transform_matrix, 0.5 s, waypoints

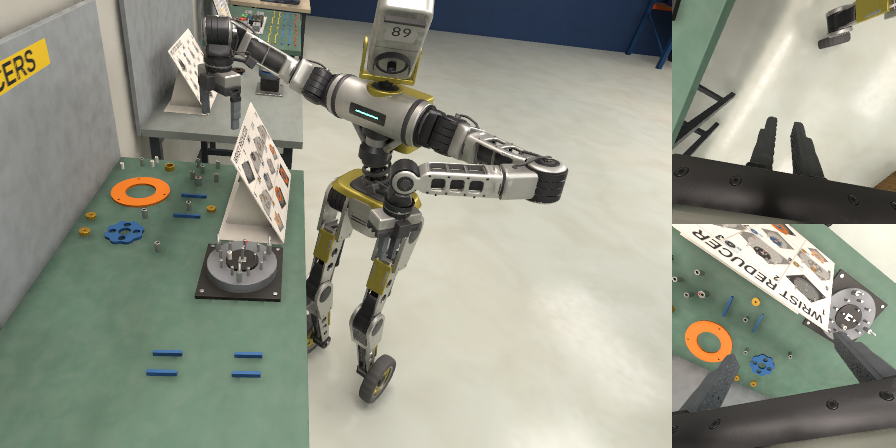R 402 -259 353, 0 0 -100, 6 100 0, 110. L 347 258 172, 0 0 -100, -89 47 0, 18. Base. Camera 1142 617 824, -69 -45 -56, -61 79 12
right matrix: -0.998 0.062 -0.002 0.402 0.062 0.998 0.000 -0.259 0.002 0.000 -1.000 0.353; gripper: 0.110
left matrix: -0.465 -0.885 -0.001 0.347 -0.885 0.465 -0.002 0.258 0.002 0.000 -1.000 0.172; gripper: 0.018
base: 0.000 0.000 0.000

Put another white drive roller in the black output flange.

right matrix: -0.998 0.062 -0.002 0.401 0.062 0.998 0.000 -0.259 0.002 0.000 -1.000 0.352
left matrix: -0.465 -0.885 0.001 0.347 -0.885 0.465 -0.002 0.258 0.001 -0.001 -1.000 0.172
base: 0.031 -0.003 -0.192
